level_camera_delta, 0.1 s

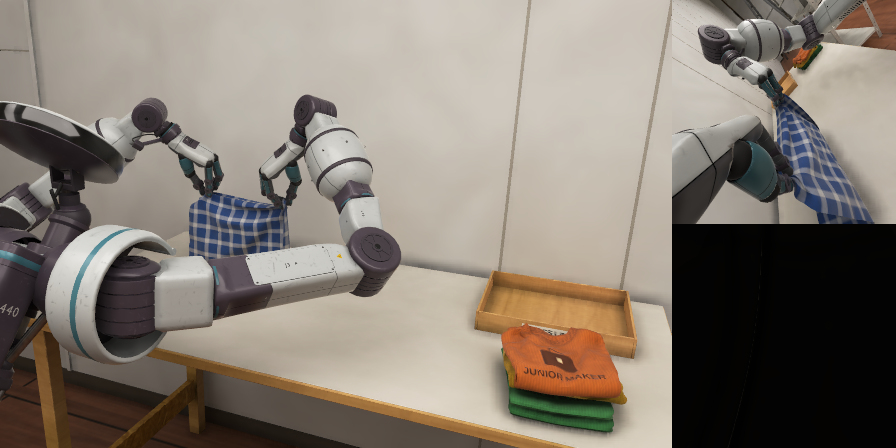R -124 424 1562, 14 94 32, -97 19 -13, 0, tips 21 51 150, 30 69 153, 6 66 152. L -353 424 1664, 14 94 31, -97 7 23, 0, tips 21 -47 154, 29 -65 156, 5 -62 155. Base. Camera 1487, 1 30 96, 100 -3 0

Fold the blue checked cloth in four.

R511481513504493495500t503513495i500491497m500498499 L512481512504500497500t503475491i499518492m501507496 B500500500
